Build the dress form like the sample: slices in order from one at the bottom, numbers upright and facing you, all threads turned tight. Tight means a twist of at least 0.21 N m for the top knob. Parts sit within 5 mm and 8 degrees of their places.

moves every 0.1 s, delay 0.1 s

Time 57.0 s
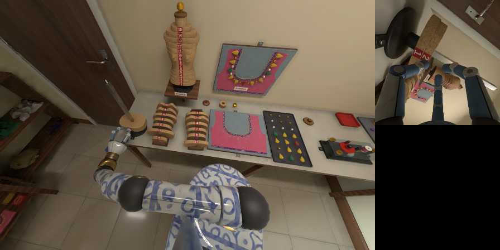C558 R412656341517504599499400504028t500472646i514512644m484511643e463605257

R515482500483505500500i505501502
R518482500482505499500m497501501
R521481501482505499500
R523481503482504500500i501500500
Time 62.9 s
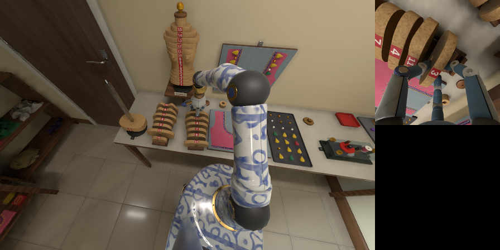C558 R517658375500600500507500600027t500477647i518511647m483511647e538554309

Rt500507497i493496497m506496497
Rt500517493i481488490m517489489
Rt500525487i471483481m526483480
Rt500527485i475483482m524482480
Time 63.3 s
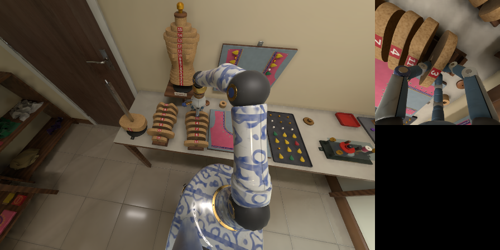C558 R517658375500600500507500600016t500478647i511509644m491509644e538554309

R500500500t500529484i485484488m516482486
Rt500527485i487484489m514482487
Ri488483489m514481487
Rm513481486
R500495499
R500487498i489482489m512480487
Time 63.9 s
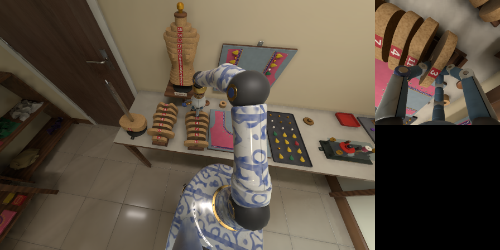C558 R517658374500600499507500600012t500478646i506508642m495508642e538554309

R499478497501500500500
R497471496502500500500
R489466495504500499500t500528484i490482489m510479487
R479461496507501498500
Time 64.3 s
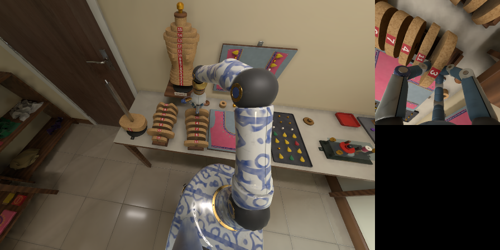C558 R516648373501600502507498600012t500478647i506508642m495508642e538549304

R469460498510501498500i491481490m509479488
R463463499512501497500
R460465499514501497500t500529484i493481491m508478489
R459466498515501497500
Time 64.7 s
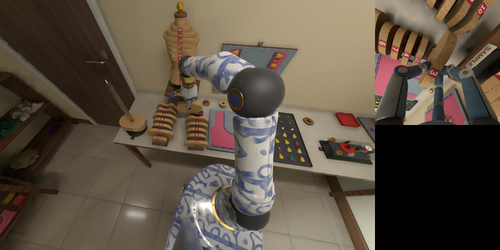C558 R502631373505598518508482598011t500478647i506507642m494507642e533542294

R458467498516501497500
R458468498516501497500t500530483i495481492m507478489
R459467497516501497500
R459466495516501498500i496481492m506478490
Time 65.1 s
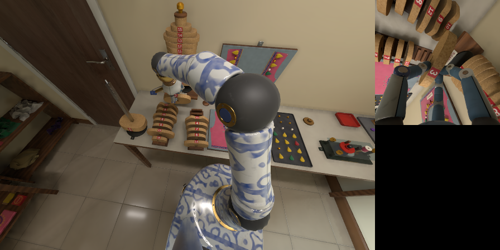C558 R484616373510591541508458591011t500477647i507507642m494507643e525539285

R460467494516501498500
R460467494517501498500
R460468493518500498500t500530482i497480492m505478490
R460468491518500498500
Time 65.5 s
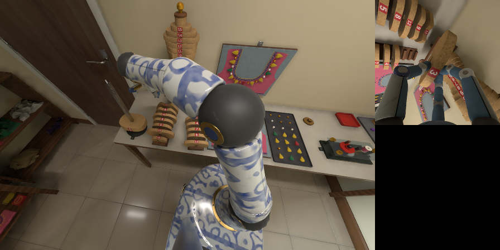C558 R464600371514575564508434575012t500477647i507507643m494507643e515539277

R460468489518500499500
R461470488518500499500
R461473487519500498500
R462477487519500498500
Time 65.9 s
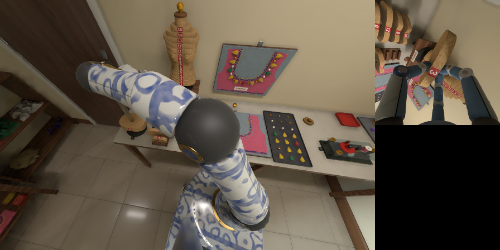C558 R449587367515558580507419558011t500477647i507506642m494506643e508541273

R462480486519500498500
R463483485519500498500
R463488483518499498500
R464493482518499498500
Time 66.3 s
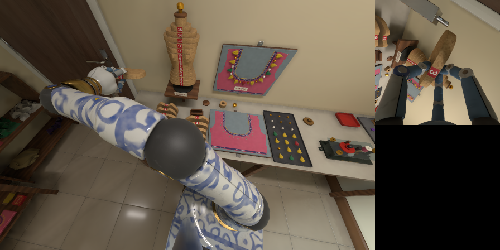C558 R432578361517533593504406533011t500477647i507506642m494506643e496547269

R465498481518499498500
R466503480518499498500t500532481i497481493m505479491
R471506482515499498500
R480507487510499498500
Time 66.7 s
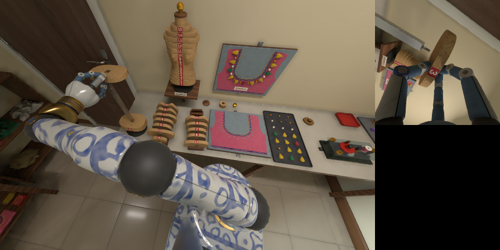C558 R417577352516508598502400507011t500477647i507506643m495506643e484558264

R489505493506500499500
hold
hold
hold
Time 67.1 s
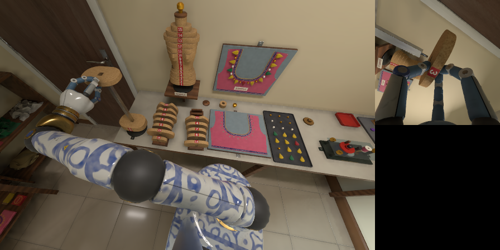C558 R412578349516500599500400500011t500477647i507506643m495506643e478564262

hold
hold
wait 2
R501507501501499501500
R502514502502498501500
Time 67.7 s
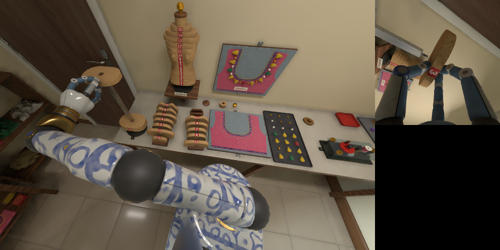C558 R412579350516500599500400500011t500477647i507506643m495506643e478564262

R501515502502498501500
R501515501
R501514500
R501513500
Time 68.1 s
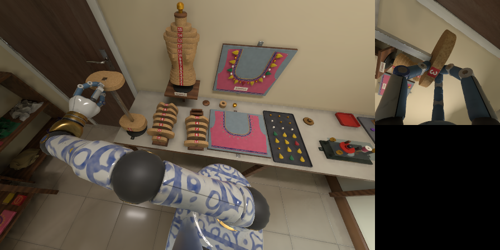C558 R413586350513498599502400498011t500477647i507506643m495506643e478565261

R501512500e498504504
R500510500
R500506500
hold
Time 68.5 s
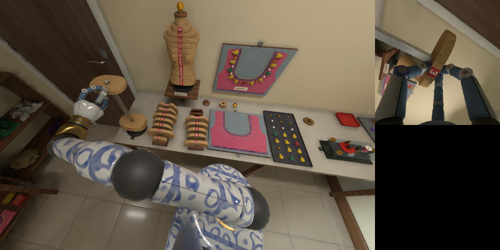C558 R413590350513498599502400498011t500477647i507506643m495506643e477566262

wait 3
R501500500t500518492i497492497m503490496
R500501500t500501500i499500500m501500500
Rt500499500i501500500m499500500
Rt500498500i502500500m498500500
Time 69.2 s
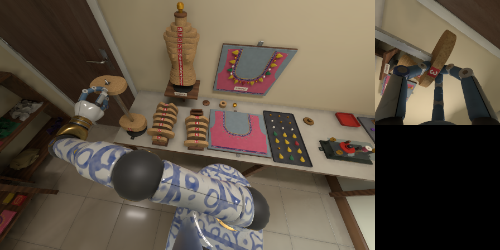C558 R413591350513498599502400498013t500476647i507507643m494507643e477566262

R501500500t500499499i502500499m498500499
R501501501t500499499i503501500m497501500
R500506501t500498499i504501500m497502500
R500513500i503501500m498501500
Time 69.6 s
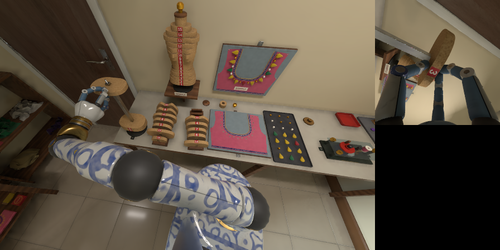C558 R413591350513498599502400498018t500473647i509508643m492508643e477566262

R501525500i501501500
R501535500
R500545500
R500550500499500499500t500501500
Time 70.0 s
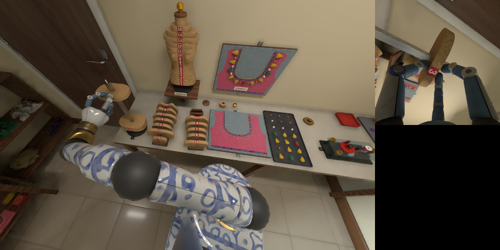C558 R413602350514498599502400498022t500471646i512509643m491509643e474570263

R500553500
R501554500
R501553500499500500500
R500552500i502500501m498501501
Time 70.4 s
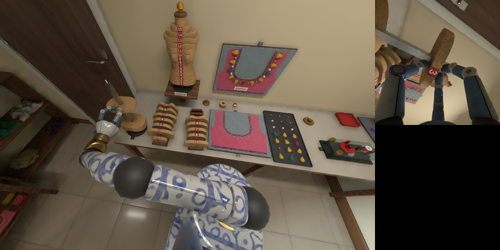C558 R413625350514498599501400498022t500471646i512509643m491509643e469583264

R500549500
R500541499499500499500t500501500i503501501m496501501
R501530499
R501520500
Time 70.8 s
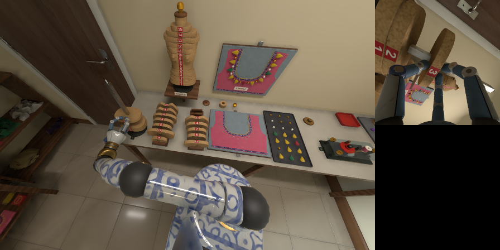C558 R413646350514499599500400499024t500471646i513509644m489510644e465598265

R500509501
R500502500
hold
R500500500
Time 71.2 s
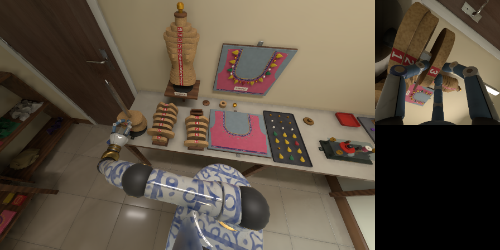C558 R413651350514499599500400499025t500473646i515510644m487510644e464602265

hold
Rt500499501
R500500499
R499500493t500498501
R499501487
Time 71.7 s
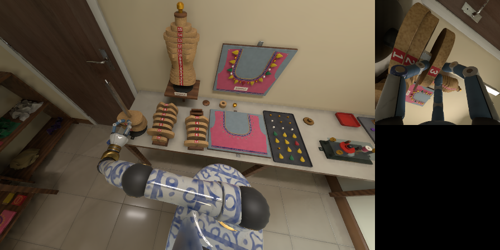C558 R413651350514500599500400500025t500473647i515510644m487510644e464602265

R498502482
R498502481499500500500t500501499
R503499485497500500500
R510495490494500500500t500502499i503501501m496502501
